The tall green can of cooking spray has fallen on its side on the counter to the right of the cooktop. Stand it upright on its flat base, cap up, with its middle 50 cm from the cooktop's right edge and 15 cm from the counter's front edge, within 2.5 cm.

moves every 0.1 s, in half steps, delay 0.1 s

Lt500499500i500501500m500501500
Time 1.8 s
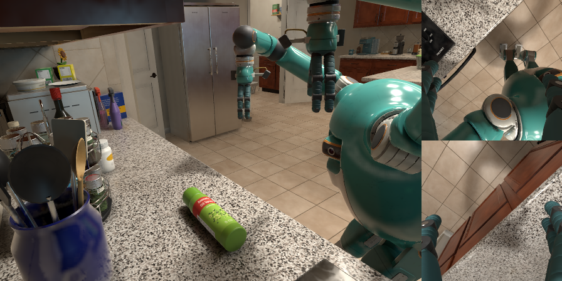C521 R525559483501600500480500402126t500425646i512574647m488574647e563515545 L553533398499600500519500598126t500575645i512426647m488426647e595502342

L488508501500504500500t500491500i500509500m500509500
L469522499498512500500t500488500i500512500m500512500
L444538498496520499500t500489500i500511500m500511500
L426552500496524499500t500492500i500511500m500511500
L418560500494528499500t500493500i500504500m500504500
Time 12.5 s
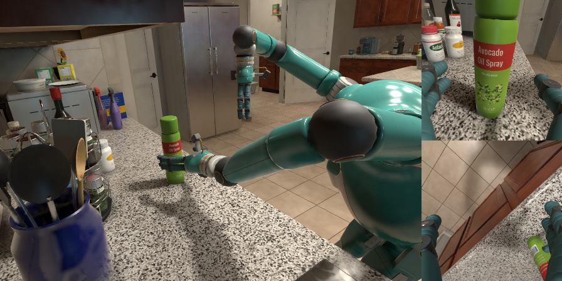C521 R525559483501600500480500402126t500425646i512574647m488574647e562515545 L469583443439512578579500562109t500564645i512437647m488438647e547536349

L546462441
L537472455
L519478475
hold
hold
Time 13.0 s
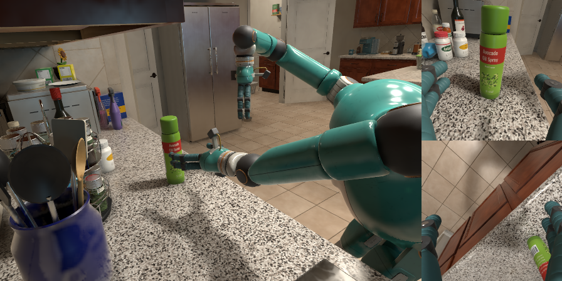C521 R525559483501600500480500402126t500425646i512574647m488574647e563515545 L480575429439513578579500562110t500564645i512437647m488437647e561534334

hold
hold
hold
L500500500
hold
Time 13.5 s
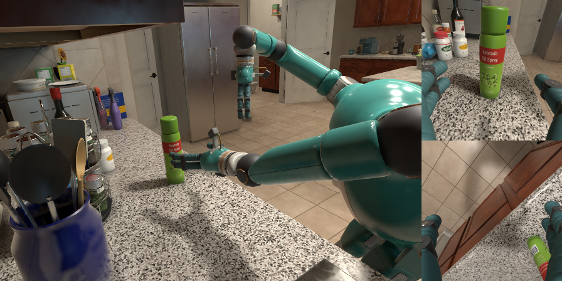C521 R525559483500600500480500402126t500425646i512574647m488574647e563515545 L480575429439513578579500562110t500564645i512437647m488437647e561534334

hold
hold
hold
hold
hold
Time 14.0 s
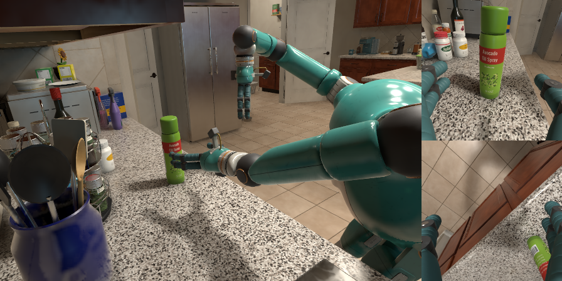C521 R525559483500600500480500402126t500425646i512574647m488574647e563515545 L480575429439513578579500562110t500564645i512437647m488437647e561534334

done
